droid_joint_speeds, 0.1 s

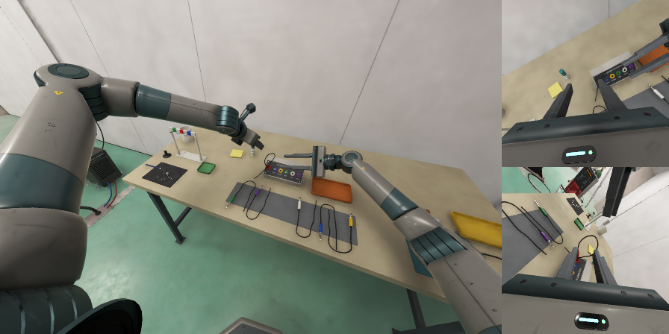R joints 57 24 -55 70 -66 50 -112, 763 16 167, 19 93 -32, 72 9 69, 38. L joints 109 39 -118 108 -127 47 61, 757 168 248, 68 -19 -71, -40 -90 -15, 64. Torso joints 777. Camera 139 22 660, 73 19 -66, 25 -97 0

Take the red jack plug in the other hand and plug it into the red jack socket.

done
